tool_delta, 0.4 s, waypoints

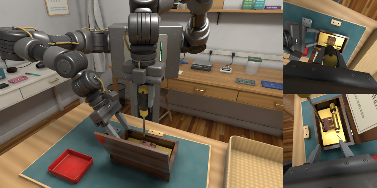R -72 406 478, 53 82 -21, -37 0 -93, 59. L 5 266 456, 0 100 0, 94 0 -35, 33. Camera 488, 0 47 88, 100 1 0

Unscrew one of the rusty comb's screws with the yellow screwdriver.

R497500504500499500501 L500498502500500613468
